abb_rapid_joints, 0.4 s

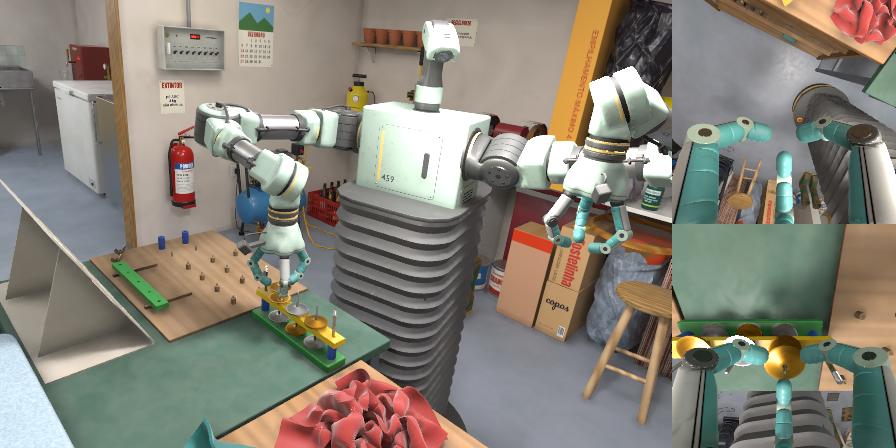R joints 95 26 -101 106 -117 96 4, 464 -85 915, 0 0 -100, -69 -72 0, 39, tips 0 -27 133, 24 14 133, -24 14 133. L joints 149 78 -120 118 -121 140 -63, 323 421 1118, 0 0 -100, 64 -77 0, 31, tips 0 23 132, 20 -12 133, -20 -12 133. Torso joints 352. Base. Camera 1163 464 1410, -80 -49 -36, -54 84 8
T_ROB_R: MoveAbsJ [95.0,26.0,-101.3,105.9,-117.2,95.9,4.0], vmax, fine, tool0;
T_ROB_R: g_MoveTo 38.7;
T_ROB_R: Set_thumb [0.0,-26.9,132.6];
T_ROB_R: Set_index [24.3,13.7,133.0];
T_ROB_R: Set_middle [-23.6,13.7,132.6];
T_ROB_L: MoveAbsJ [148.7,78.0,-120.0,118.4,-120.9,140.0,-63.2], vmax, fine, tool0;
T_ROB_L: g_MoveTo 30.6;
T_ROB_L: Set_thumb [0.0,23.2,132.4];
T_ROB_L: Set_index [20.3,-11.6,133.1];
T_ROB_L: Set_middle [-20.3,-11.6,133.1];
Set_torso [352.5];
Set_base [0.0,0.0,0.0];

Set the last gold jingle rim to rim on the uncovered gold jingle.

T_ROB_R: MoveAbsJ [92.6,25.8,-102.2,105.4,-119.0,94.0,4.8], vmax, fine, tool0;
T_ROB_R: g_MoveTo 37.3;
T_ROB_R: Set_index [24.3,13.2,133.0];
T_ROB_L: g_MoveTo 30.8;
T_ROB_L: Set_thumb [0.0,23.0,132.3];
T_ROB_L: Set_middle [-20.3,-11.6,133.2];
Set_base [0.0,0.1,0.0];
